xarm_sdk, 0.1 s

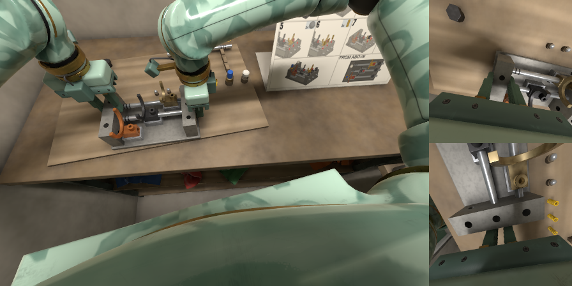R 430 -41 889, 1 0 -100, 99 -11 1, 12. L 480 185 912, 0 0 -100, -11 -99 0, 30. Base. Camera 166 -15 1252, 39 -10 -91, -25 -97 0
right.set_servo_cartesian([430.4, -40.5, 888.9, 179.6, 0.1, 83.8])
right.set_gripper_position(95)
left.set_servo_cartesian([479.8, 184.9, 912.2, -179.9, 0.0, -6.2])
left.set_gripper_position(231)
base.move(0.0, 0.0, 0.0)

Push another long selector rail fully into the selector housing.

right.set_servo_cartesian([430.5, -38.4, 889.4, 179.6, -0.5, 83.8])
right.set_gripper_position(250)
left.set_servo_cartesian([479.7, 184.5, 912.5, -180.0, 0.1, -6.1])
left.set_gripper_position(150)
base.move(0.0, 0.2, 0.0)
